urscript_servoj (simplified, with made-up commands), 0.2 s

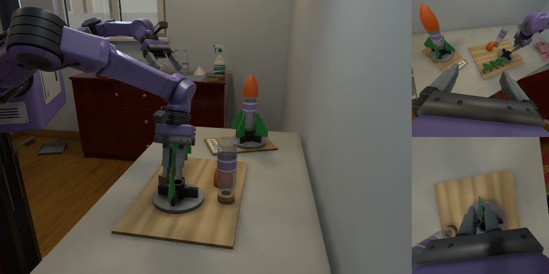R joints 128 48 34 99 -51 -100 -1, 485 -386 114, -15 -38 -91, -93 36 0, 22. L joints 125 59 68 118 103 43 -10, 516 81 310, 41 -68 -61, -81 -58 10, 94. Torso joints 744. Base. Camera 437 -1103 486, 17 92 -36, 98 -18 0
right: servoj([2.2351, 0.8414, 0.5979, 1.7347, -0.8820, -1.7475, -0.0111])
right: rq_move(195)
left: servoj([2.1800, 1.0372, 1.1875, 2.0589, 1.7958, 0.7562, -0.1811])
left: rq_move(0)
set_torso([0.744])
set_base([0.000, 0.000, 0.0000])

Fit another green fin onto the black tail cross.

right: servoj([2.2443, 0.8418, 0.5973, 1.7355, -0.8735, -1.7561, -0.0110])
set_base([0.000, 0.000, -0.0001])
